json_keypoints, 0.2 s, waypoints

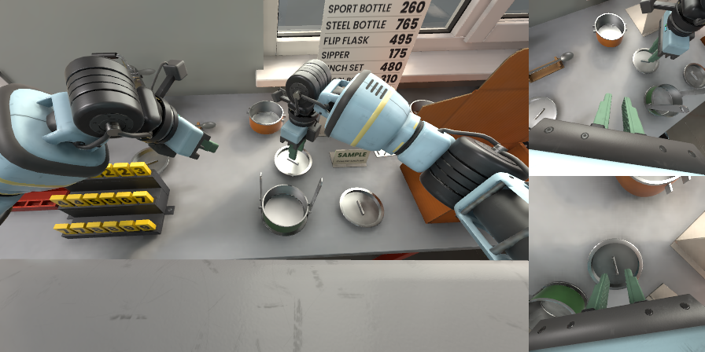R 553 -88 56, 0 -1 -100, 81 -59 0, 28. L 468 120 185, 41 -33 -85, -63 -77 0, 20. Base. Camera 166 0 535, 54 0 -84, 0 -100 0
{"right": {"points": [553.6, -86.6, 176.3, 533.8, -73.6, 56.2, 572.6, -101.6, 56.3]}, "left": {"points": [419.3, 159.6, 286.9, 455.8, 104.2, 185.0, 481.0, 135.0, 185.0]}, "base": [0.0, 0.0, 0.000]}

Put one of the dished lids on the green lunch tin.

{"right": {"points": [554.0, -84.7, 171.7, 534.3, -71.6, 51.7, 573.3, -99.5, 51.8]}, "left": {"points": [419.5, 160.0, 286.6, 456.1, 104.5, 184.7, 481.2, 135.3, 184.7]}}
